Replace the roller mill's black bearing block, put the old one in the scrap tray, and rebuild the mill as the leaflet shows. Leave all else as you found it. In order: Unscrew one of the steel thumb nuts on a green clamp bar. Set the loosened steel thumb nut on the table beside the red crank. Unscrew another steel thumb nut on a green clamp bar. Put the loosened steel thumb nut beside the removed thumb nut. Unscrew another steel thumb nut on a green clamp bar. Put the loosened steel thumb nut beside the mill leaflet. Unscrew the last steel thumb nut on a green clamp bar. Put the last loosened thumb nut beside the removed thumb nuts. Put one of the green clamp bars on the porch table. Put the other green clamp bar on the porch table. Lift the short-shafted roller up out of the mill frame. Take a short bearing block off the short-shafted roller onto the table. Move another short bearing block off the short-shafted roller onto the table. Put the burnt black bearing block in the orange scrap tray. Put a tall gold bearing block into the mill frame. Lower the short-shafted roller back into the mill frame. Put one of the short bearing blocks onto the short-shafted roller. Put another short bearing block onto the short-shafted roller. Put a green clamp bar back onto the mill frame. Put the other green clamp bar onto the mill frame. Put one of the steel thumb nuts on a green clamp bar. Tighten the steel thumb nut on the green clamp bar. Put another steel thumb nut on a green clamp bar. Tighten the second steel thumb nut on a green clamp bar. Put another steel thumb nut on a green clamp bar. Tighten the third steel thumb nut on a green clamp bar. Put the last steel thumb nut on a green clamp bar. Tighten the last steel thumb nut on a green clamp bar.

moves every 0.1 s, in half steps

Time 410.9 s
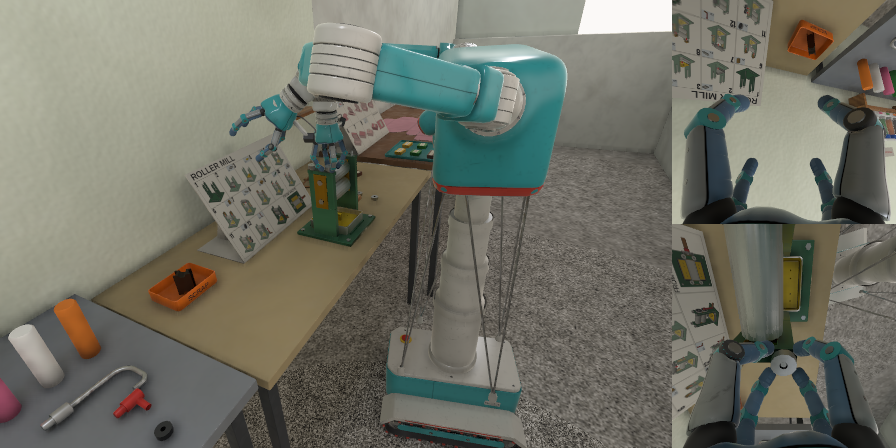C529 R491595500500600500538500407034t500476622i523500622m500524622r476500623e522529564 L450562461424564508537554424096t500555623i555500623m500445623r445500623e504516387

R503496499501390498500m500503501
R502498501501390498500
R500498500502392501500
R501498498500390500500r499500501
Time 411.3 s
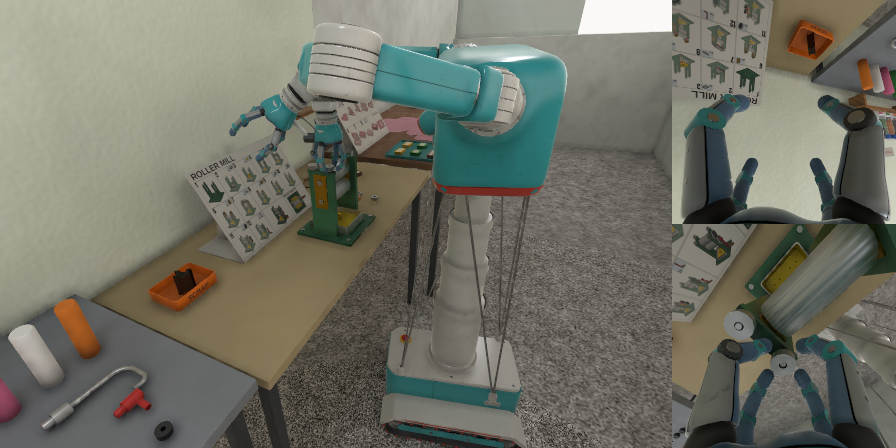C529 R491595500500600500589500454039t500474623i526500623m500526623r474500623e522531564 L450562461424564508537554424096t500555623i555500623m500445623r445500623e504516387

R503498499500390500500
R502498501500390500500
R502498501502390501500
R502498501502392501500
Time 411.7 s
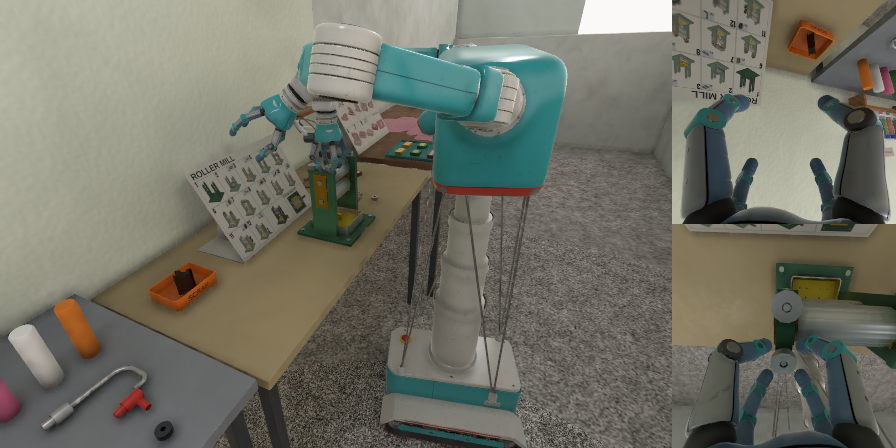C529 R491595500500600500591500542039t500473623i526500623m500526623r473500623e522532564 L450562461424564508537554424096t500555623i555500623m500445623r445500623e504516387

R503498499500390500500
R503498499500390500500
R502498501500392500500
R502498501503390499500
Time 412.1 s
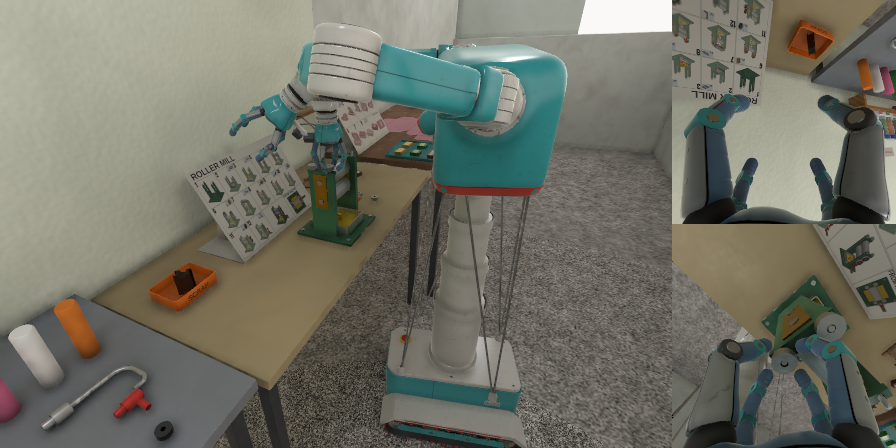C529 R491595500500600500532500595039t500473623i526500623m500526623r473500624e522533565 L450562461424564508537554424096t500555623i555500623m500445623r445500623e504516387

R500500500502390501500
R501500498500390500500
R502498501500390500500
R502498501502392501500
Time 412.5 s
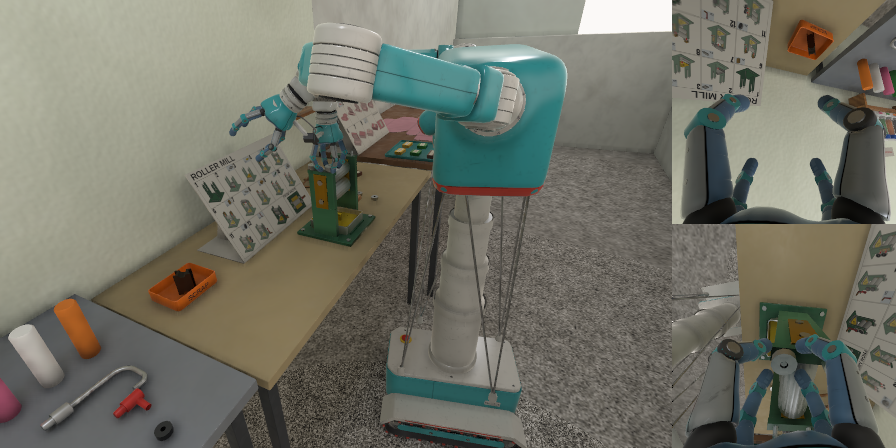C529 R491595500500600500453500588039t500473623i526500623m500526623r473500624e522534565 L450562461424564508537554424096t500555623i555500623m500445623r445500623e504516387

R503498499502392501500
R503498499503390499500
R503498499501390498500
R502498501501390498500
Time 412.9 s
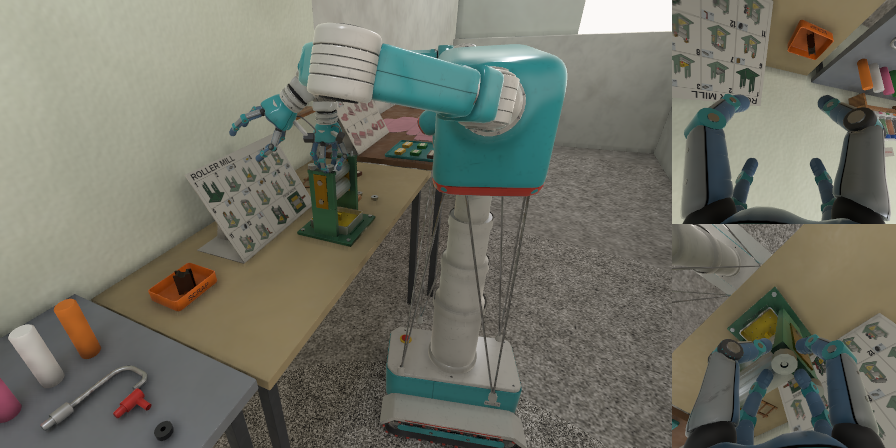C529 R491595500500600500404500527039t500473623i526500623m500526623r473500624e522535565 L450562461424564508537554424096t500555623i555500623m500445623r445500623e504516387

R502498501502390501500
R500498500502392501500
R503498499500392500500t500502499i497500499m500497499r504500499
R503498499500392500500t500506498i491500497m500491497r510500497
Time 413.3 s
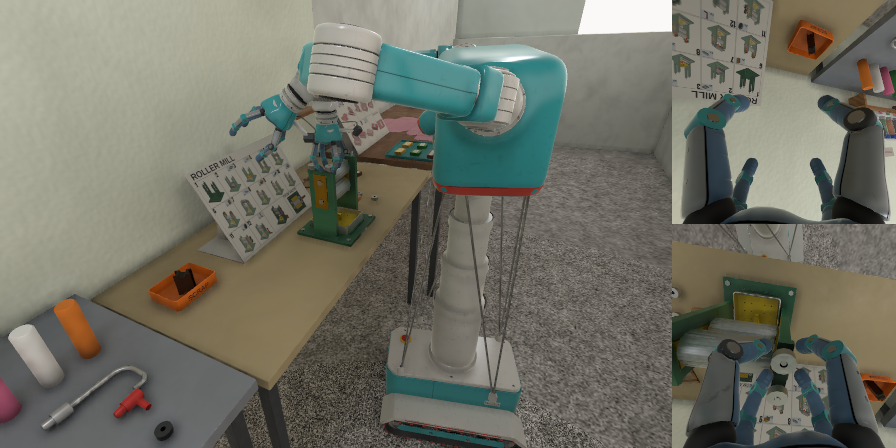C529 R491595500500600500414500449039t500474623i526500623m500526623r474500623e522536565 L450562461424564508537554424096t500555623i555500623m500445623r445500623e504516387

R502498501502414501500t500505500i495500500m500495500r506500500
R502498501502456501500i497500501m500497501r504500501
R503498499500484500500t500502501i498500501m500498501r503500501
Rt500504500i496500500m500496500r504500500
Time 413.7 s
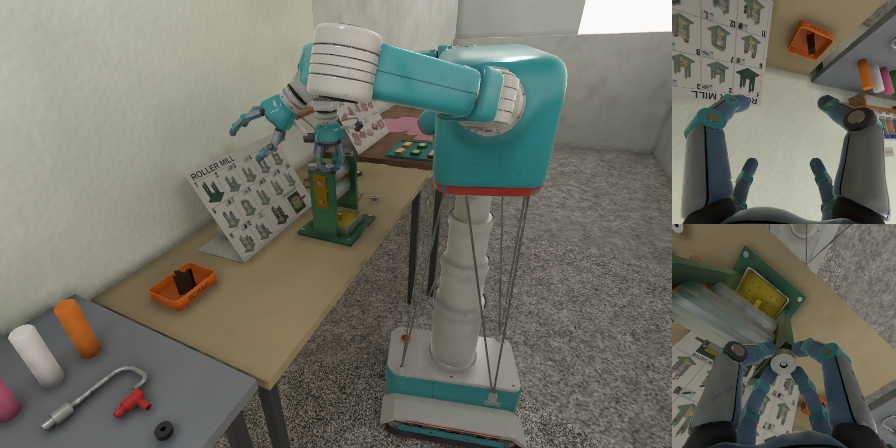C529 R491595500499600500442500419028t500479623i520500623m500520623r480500623e522536565 L450562461424564508537554424096t500555623i555500623m500445623r445500623e504516387

Rt500503500i498500500m500498500r501500500
Rt500503499i494500498m500495498r507500497
Rt500506497i489500495m500489495r513500494
Rt500507496i488500494m500487494r515500493
Rm500489494r514500493
Rm500489495
R503498499
Rr513500494
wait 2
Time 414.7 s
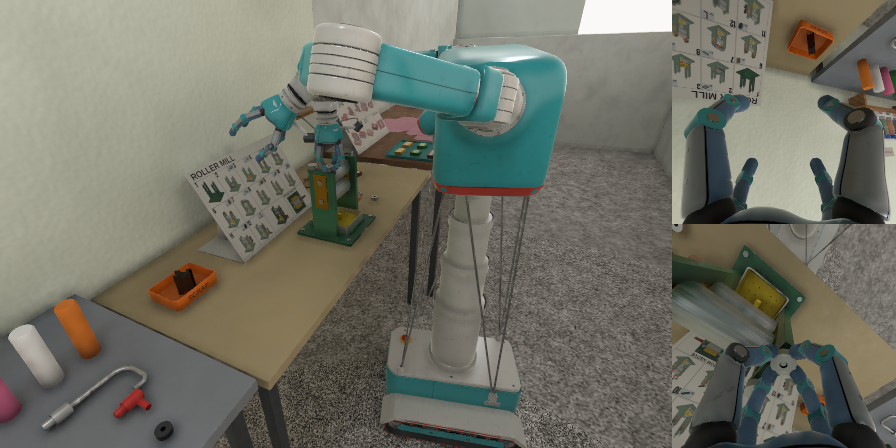C529 R491595500499600500441500419022t500482622i517500622m500517622r482500623e522536565 L450562461424564508537554424096t500555623i555500623m500445623r445500623e504516387

R503498499500546500500
R503498499500590500500
R504498499500608500500
R504498499498608499500
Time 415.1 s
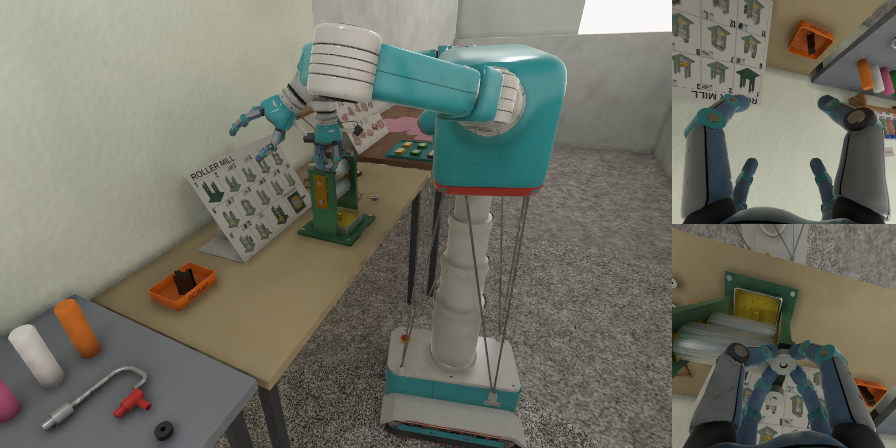C529 R491595500500600500409500460021t500482622i517500622m500517622r482500623e522536564 L450562461424564508537554424096t500555623i555500623m500445623r445500623e504516387

R504498501497608501500t500506497i489500494m500488494r514500493
R504498499499610502500t500508496i487500493m500486493r516500492
R504498499500612500500t500509496i485500492m500484492r517500491
R504498499498610499500t500509495i484500491m500484491r518500490
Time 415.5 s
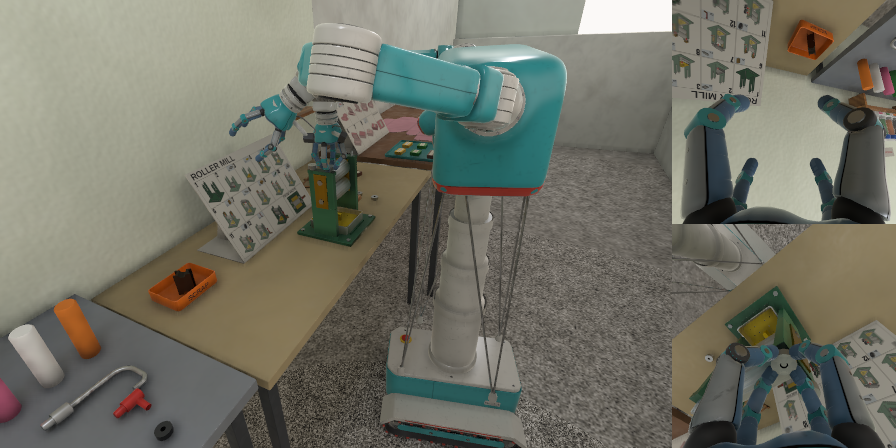C529 R491595500500600500408500539021t500483621i517500622m500517622r483500622e522535564 L450562461424564508537554424096t500555623i555500623m500445623r445500623e504516387

R504498499497608501500
R504498499499610502500
R504498499500610500500t500509496m500484492
R504498499498610499500r517500491
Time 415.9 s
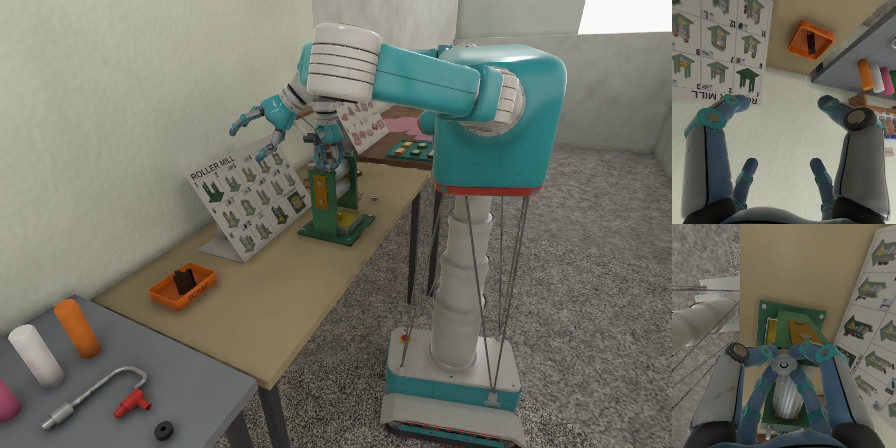C529 R491596500500600500465500593021t500483621i517500622m500517622r483500622e522534564 L450562461424564508537554424096t500555623i555500623m500445623r445500623e504516387

R504498499497610501500
R504498499499610502500
R504498499500610500500
R504498499500610500500
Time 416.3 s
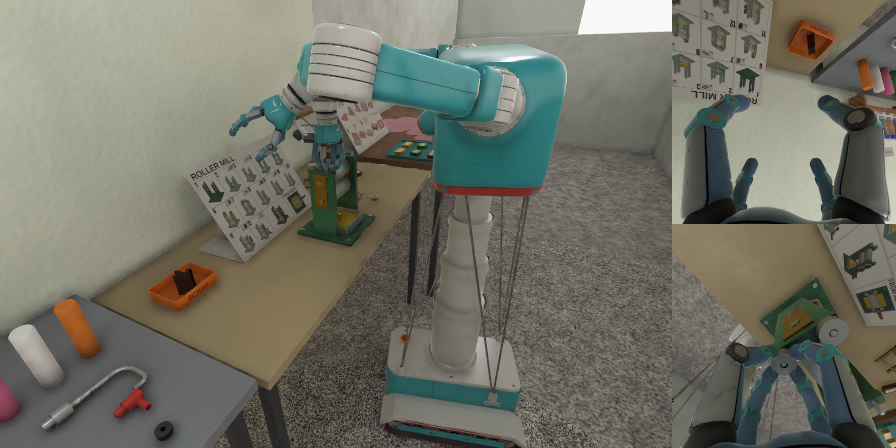C529 R491596500500600500544500590021t500483622i517500622m500517622r483500622e522533564 L450562461424564508537554424096t500555623i555500623m500445623r445500623e504516387

R504498499499610502500
R504498499499610502500
R504498499497610501500
R503498499498610499500
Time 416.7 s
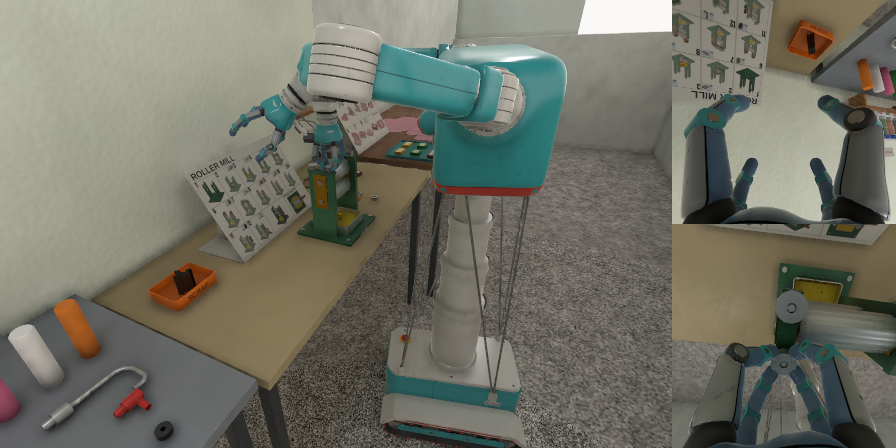C529 R491596500499600500592500539021t500482622i517500622m500517622r483500622e522532564 L450562461424564508537554424096t500555623i555500623m500445623r445500623e504516387

R503498499500610500500
R504498499500610500500t500508496i487499493m500488494r514499493
R504498499499608502500t500506497i489499495m500491496r512499495
R504498499499608502500m500490495r513499494
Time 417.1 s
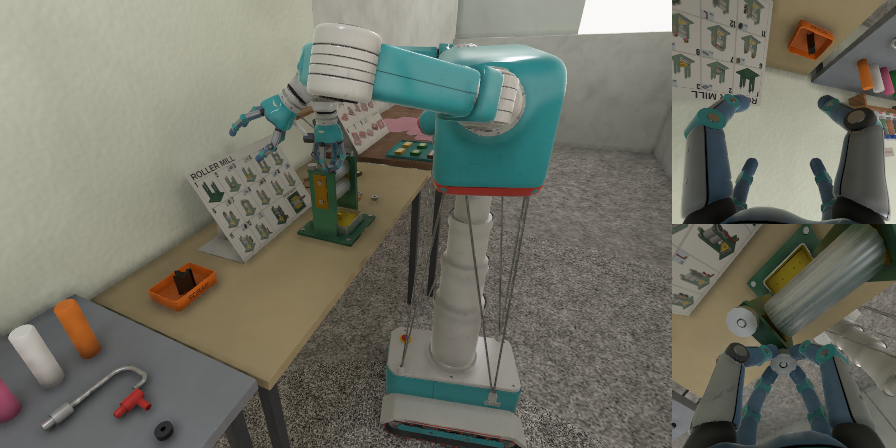C529 R491596500500600500588500452021t500482622i517500622m500517622r483500622e522531564 L450562461424564508537554424096t500555623i555500623m500445623r445500623e504516387

R503498499500610500500t500508496i487499494m500488494r515499493
R503500499498610499500t500507497i489499495m500490495r513499494
R504500499499610502500t500508496i487499493m500488494r515499492
R504498499500604500500t500505498i492499497m500493497r509499496
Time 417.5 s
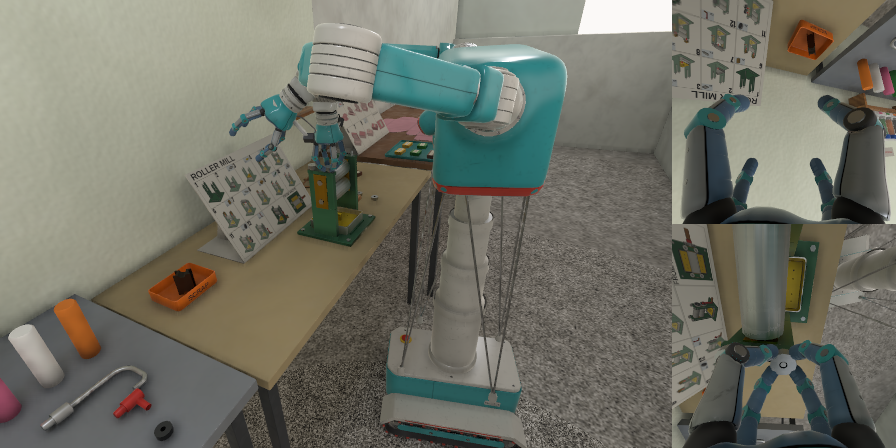C529 R491596500500600500535500406021t500482622i517500622m500517622r482500622e522529563 L450562461424564508537554424096t500555623i555500623m500445623r445500623e504516387

R504498499500566500500t500501499i497500499m500497499r503500499
R504498501500524500500t500499500i501500500m500501500r499500500
Rt500498500i502500500m500502500r498500500
R502500501500492500500t500497500i504500500m500503500r498500500
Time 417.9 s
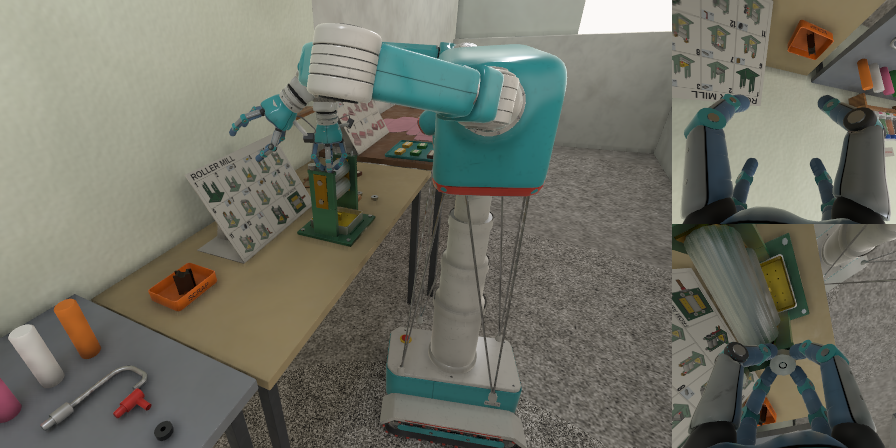C529 R491595500500600500496500400025t500481622i518500622m500519622r480500623e522528563 L450562461424564508537554424096t500555623i555500623m500445623r445500623e504516387

R502500501500454500500t500496500i505500500m500504500r497500500
R503498499500414500500t500495501i506500501m500506501r494500500
R501498498500394500500t500496501i506500501
R501498498500392500500t500497501m500504501
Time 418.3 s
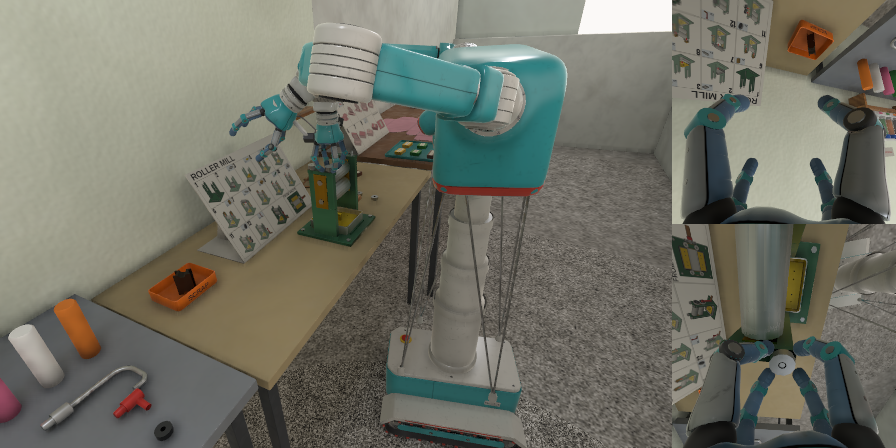C529 R491596500500600500537500407033t500476622i523500622m500523622r476500623e522530564 L450562461424564508537554424096t500555623i555500623m500445623r445500623e504516387

R502498501502390501500
R502498501502390501500
R502498501503392499500t500499500m500501500
R503498499501392498500
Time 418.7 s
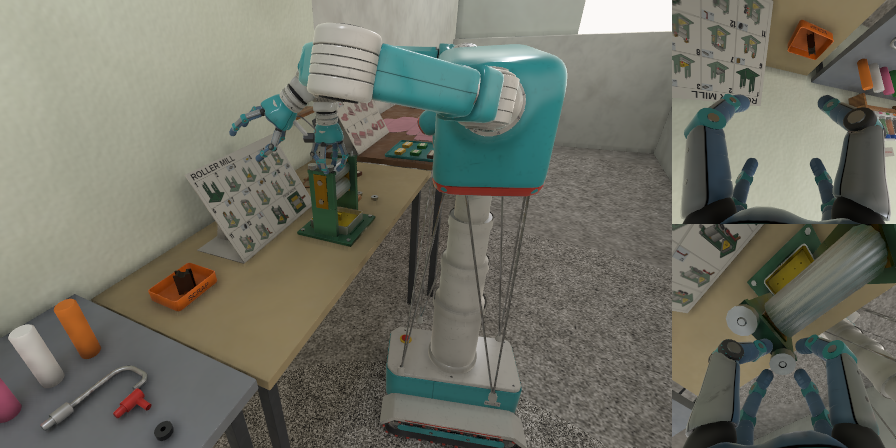C529 R491596500500600500596500472038t500474623i526500623m500526623r473500623e522531564 L450562461424564508537554424096t500555623i555500623m500445623r445500623e504516387

R501498498500390500500
R500498500500390500500
R502498501502390501500
R503498499502390501500
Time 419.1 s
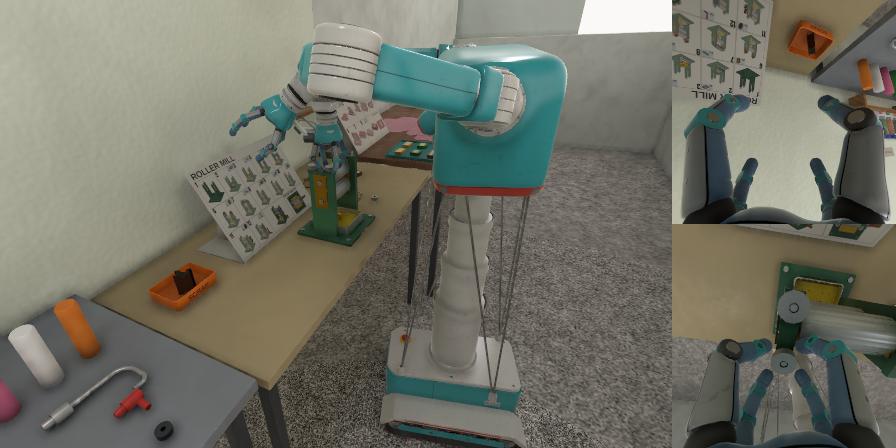C529 R491596500500600500586500551039t500474623i526500623m500526623r473500623e522533564 L450562461424564508537554424096t500555623i555500623m500445623r445500623e504516387

R503498499500392500500
R502498501500390500500
R502498501500392500500
R502498501503390499500
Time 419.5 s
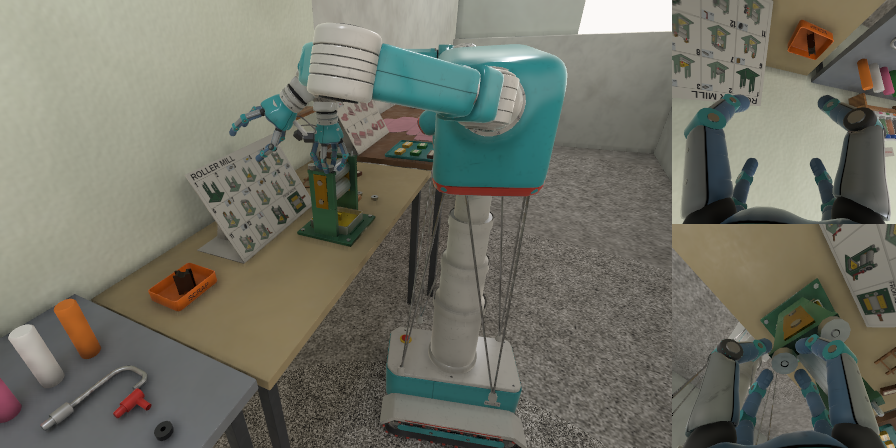C529 R491596500500600500523500597039t500474623i526500623m500526623r473500623e522534565 L450562461424564508537554424096t500555623i555500623m500445623r445500623e504516387

R503498499503390499500
R501498498500390500500
R500500500500390500500
R502498501500392500500
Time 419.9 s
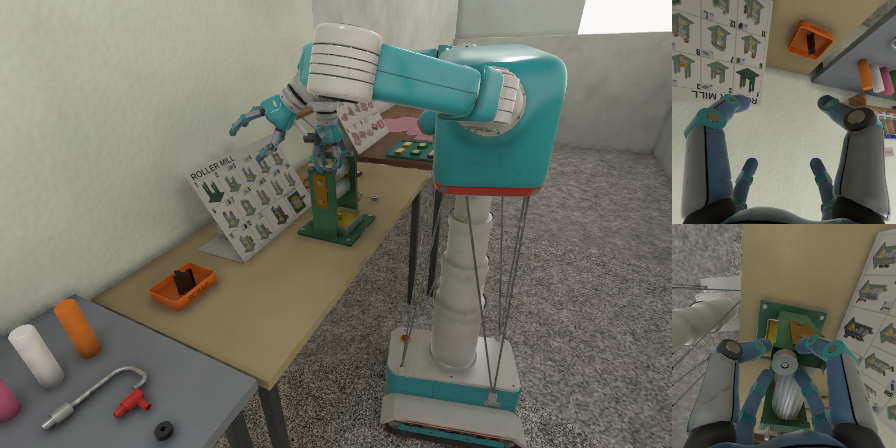C529 R491596500500600500454500589039t500474623i526500623m500526623r473500623e522535564 L450562461424564508537554424096t500555623i555500623m500445623r445500623e504516387

R503498499502390501500
R502498501502392501500
R502498501503390499500
R502498501501390498500
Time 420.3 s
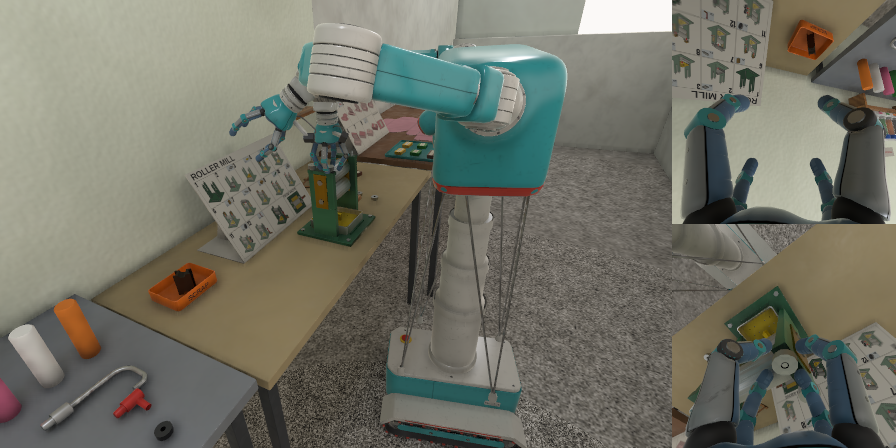C529 R491596500499600500404499527039t500474623i526500623m500526623r473500623e522535565 L450562461424564508537554424096t500555623i555500623m500445623r445500623e504516387

R503498499500392500500
R502498501500392500500t500503500i497500500m500497500r503500500
R500498500502390501500t500503499i496500499m500495499r505500499
R501500498502396501500t500503500i498500500m500497500r503500500
